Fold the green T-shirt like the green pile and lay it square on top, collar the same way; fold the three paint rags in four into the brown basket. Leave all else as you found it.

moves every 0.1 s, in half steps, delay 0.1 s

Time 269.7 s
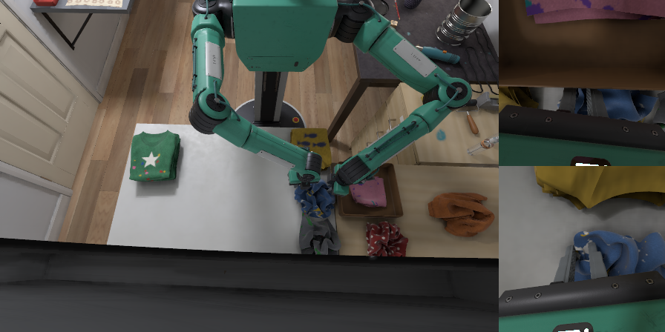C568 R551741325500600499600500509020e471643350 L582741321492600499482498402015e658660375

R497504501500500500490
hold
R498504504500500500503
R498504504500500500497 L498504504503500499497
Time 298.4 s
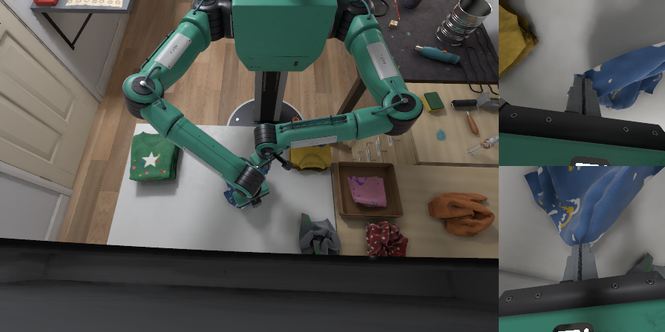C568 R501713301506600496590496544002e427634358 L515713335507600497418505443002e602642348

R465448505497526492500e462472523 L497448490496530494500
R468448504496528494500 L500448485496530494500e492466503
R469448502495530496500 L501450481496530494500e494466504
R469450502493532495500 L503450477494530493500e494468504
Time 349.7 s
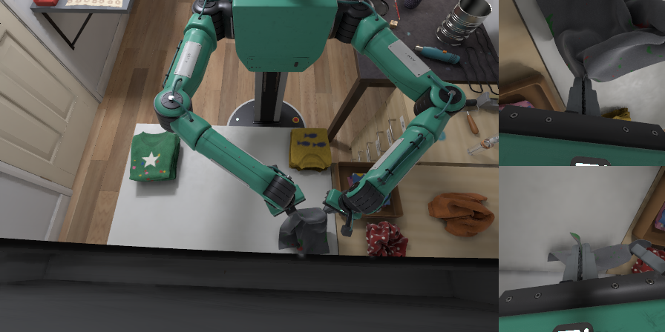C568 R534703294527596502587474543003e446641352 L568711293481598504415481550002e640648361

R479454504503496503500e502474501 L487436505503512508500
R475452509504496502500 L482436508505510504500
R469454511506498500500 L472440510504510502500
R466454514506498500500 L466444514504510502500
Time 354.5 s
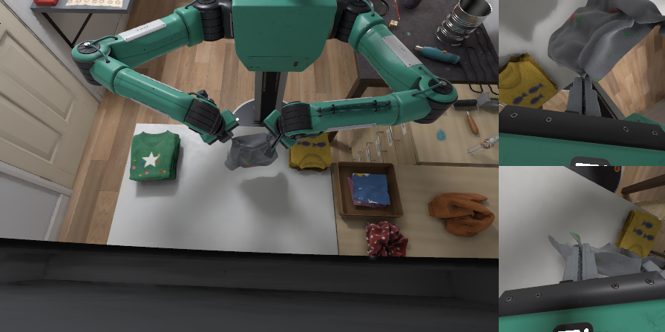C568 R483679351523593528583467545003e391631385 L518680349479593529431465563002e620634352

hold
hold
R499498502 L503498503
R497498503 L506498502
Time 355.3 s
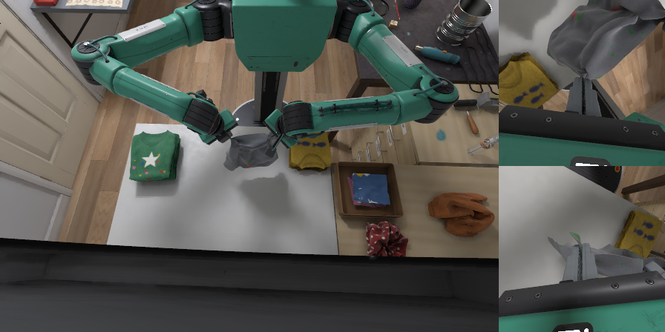C568 R482679351523593528583467545003e390631385 L519680349479593530431465563002e621634353

R495498502 L510498502
R495498502 L507496503
R494498504 L507496503
R494498504 L509498504
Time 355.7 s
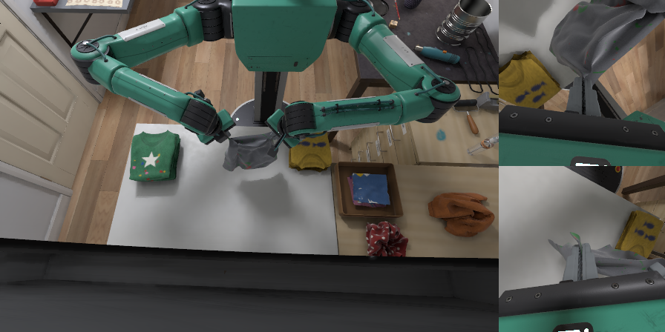C568 R480679351523593528583466545003e389631386 L520680349479593530431465563002e622634353

R504498502 L499500502
hold
hold
hold
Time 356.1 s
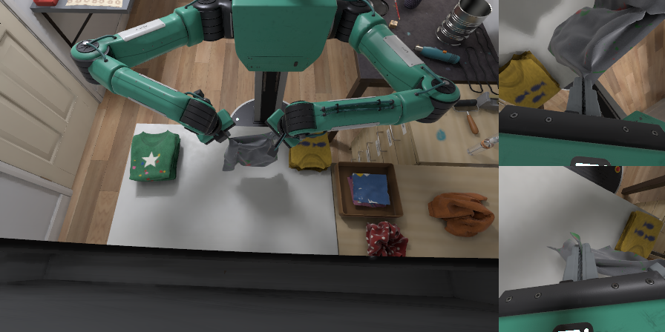C568 R480679351523593528583466545003e389631386 L520680349479593530431465563002e622635353

hold
L503498503
hold
hold
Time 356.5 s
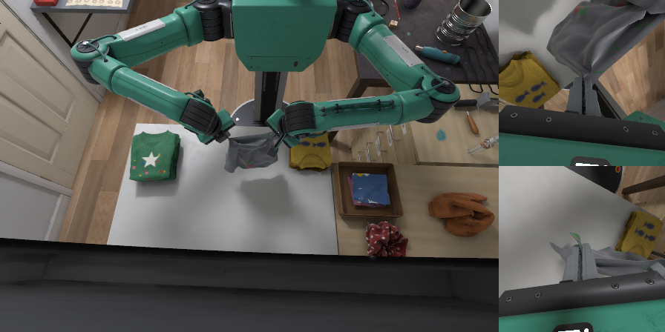C568 R480679351523593528583466545003e389631386 L520680349479593530431465563002e622635353

hold
hold
hold
hold
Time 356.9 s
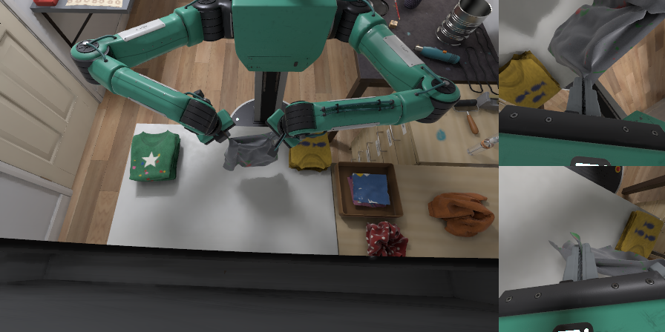C568 R480679351523593528583466545003e389631386 L520680349479593530431465563002e622635353

hold
hold
hold
hold
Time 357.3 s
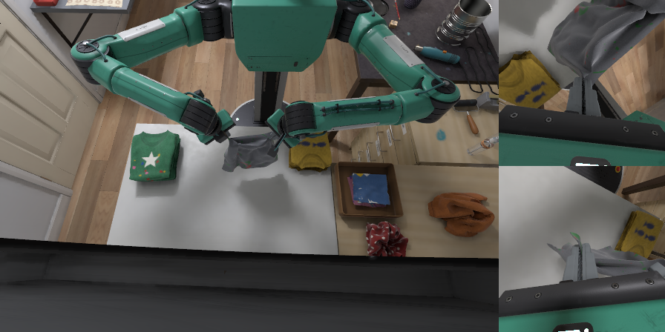C568 R480679351523593528583466545003e389631386 L520680349479593530431465563002e622635353

hold
hold
hold
hold
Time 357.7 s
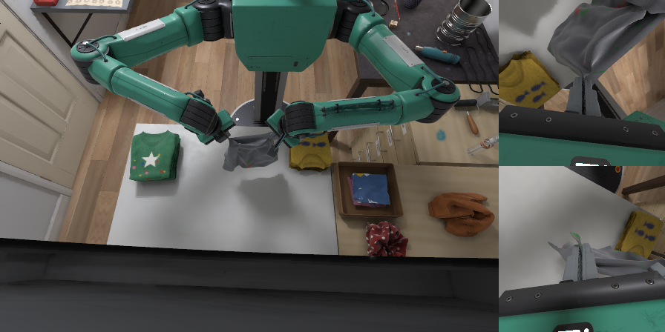C568 R480679351523593528583466545003e389631386 L520680349479593530431465563002e622635353

hold
hold
hold
hold
hold
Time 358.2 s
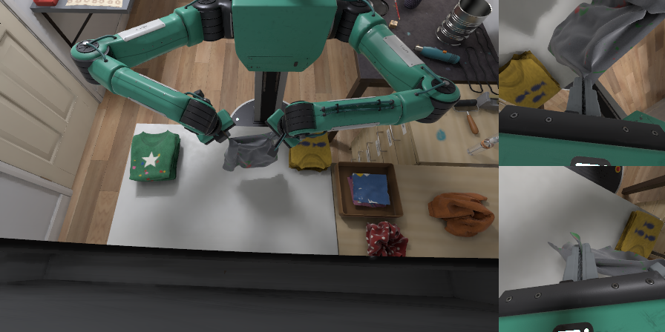C568 R480679351523593528583466545003e389631386 L520680349479593530431465563002e622635353

hold
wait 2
R503506510 L503504510
R502516516 L502514516
R504528517502500501500 L501526518
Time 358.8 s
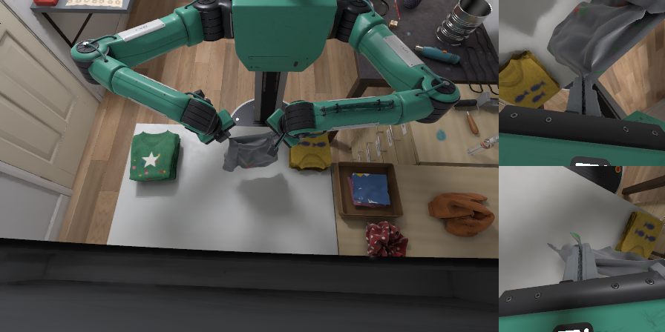C568 R480680352523593528583467545003e389631386 L520681350479593530431465563002e622635353

R504536512 L501534513
R504542502 L501538503
R502540490 L502540490e501520498
R500534478 L500534478
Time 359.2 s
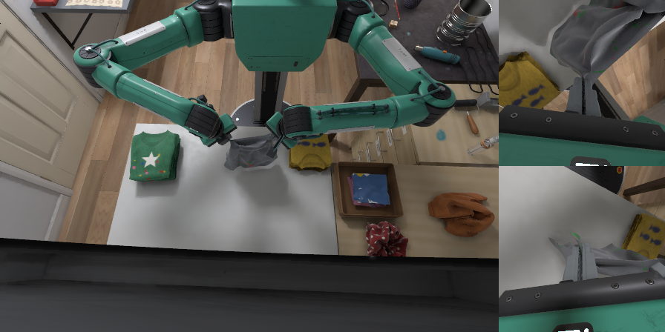C568 R481689353522593529583466544003e389635386 L520688352479593530431465563002e622639353

R500526470 L500526470
R500520463e517506481 L500520463
R499514461e519500480 L501516460499500502500
R500512459 L500514459
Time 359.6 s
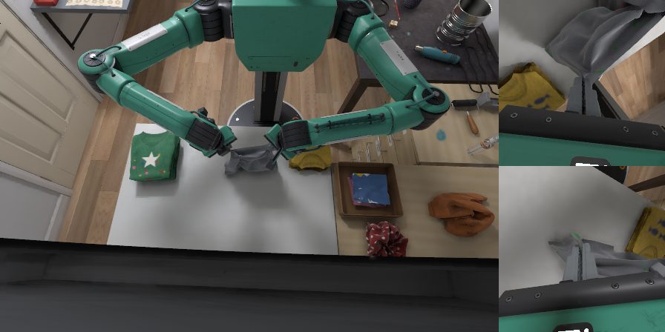C568 R480694346523593529583466544003e391638383 L520694345479593530431464563002e621642352

R501514460 L499514461
R501518461 L499516461
R500520463 L501518461e483512493
R500520463 L500520463e482506497
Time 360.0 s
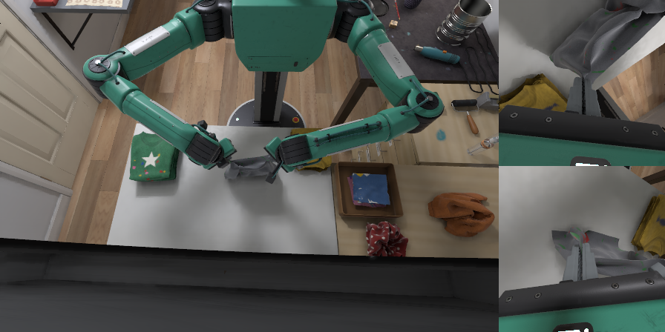C568 R480698337523593529583466544003e394639379 L519698335479593530431464563002e619645351

R500520463 L500522463
R500524463 L500524463
R498520462 L501522461
R500520463 L500520463
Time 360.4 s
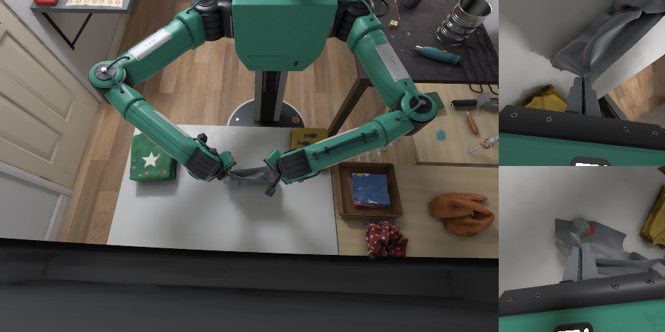C568 R480703328523593529583466544003e398641376 L519703327479593530431464563002e615647350

R500520463 L500520463
R500522463 L500522463
R500522463 L500522463
R500522463 L500522463e476512496
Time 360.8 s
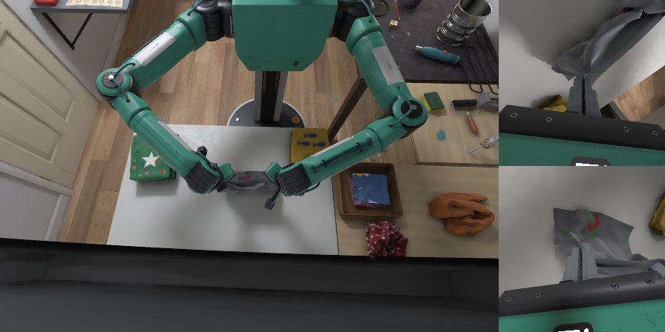C568 R480708320523593529583466544003e402644372 L519708318479593530431464563002e611651349

R500522463 L500522463e472508495
R500520463 L500522463
R502522464e531510478 L500520463
R500520463 L500520463
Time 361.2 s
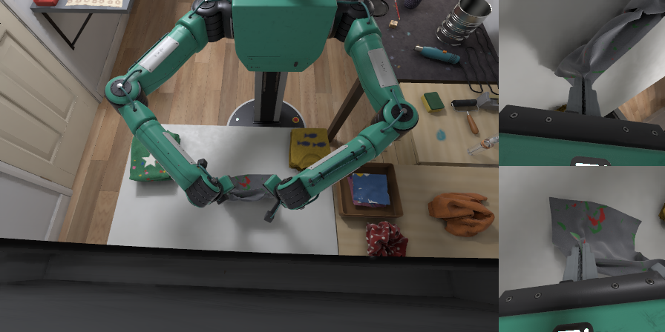C568 R479713311523593529583466544003e407647368 L518713310479593530431464563002e606653348

R501520466e529534482 L498522467e466534499
R502516473e524556488 L495514474497502501500e466568503
R499514482e518558492 L499512482e469592511
R499506491e512536496 L504508491500498500500e478568511
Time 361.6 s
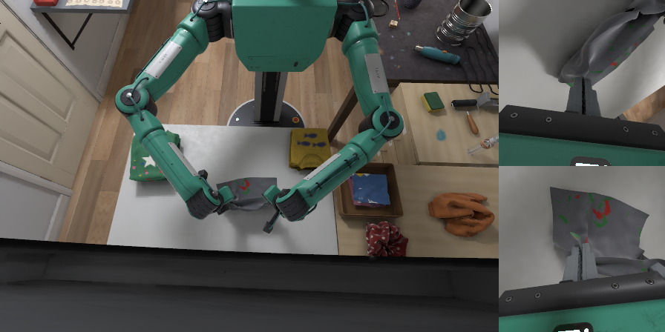C568 R479718304523593529583466544003e413653365 L518717303479593530432464564002e600661348

Re507516499
hold
hold
hold
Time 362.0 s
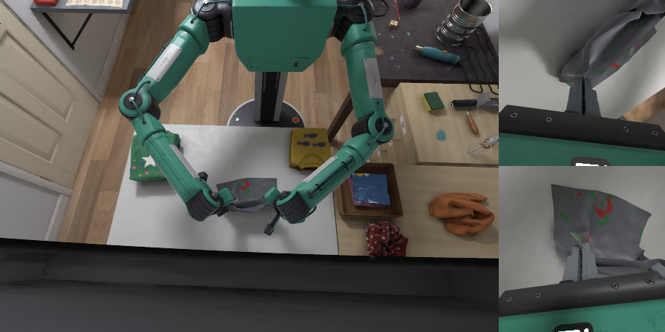C568 R479718304523593528583466544003e413658365 L518718302479593530431464563002e598669350

hold
R501498507497500501500 L501500509496502500500
R501500513493500501500 L499500519492502499500
R501502520490500503500 L499504528490500498500
R498504525488500502500 L500508532490500498500
